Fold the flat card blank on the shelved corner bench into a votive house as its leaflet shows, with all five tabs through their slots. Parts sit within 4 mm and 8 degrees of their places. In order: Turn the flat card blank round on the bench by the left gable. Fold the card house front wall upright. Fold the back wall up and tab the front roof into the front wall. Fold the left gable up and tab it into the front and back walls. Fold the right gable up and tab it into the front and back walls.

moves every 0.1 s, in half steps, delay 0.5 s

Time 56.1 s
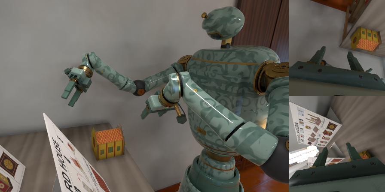C515 R426555408477571434500568573059e493550477 L509562409467572561412500452070e574550327

hold
hold
hold
hold
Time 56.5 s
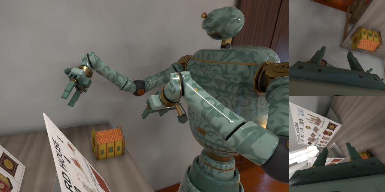C515 R426555408477571434500568573059e493550477 L509562409467572561412500452070e575550327

hold
hold
hold
hold
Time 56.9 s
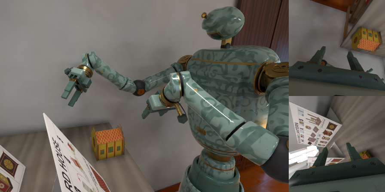C515 R426555408477571434500568573059e493550477 L509562409467572561412500453070e575550327

done
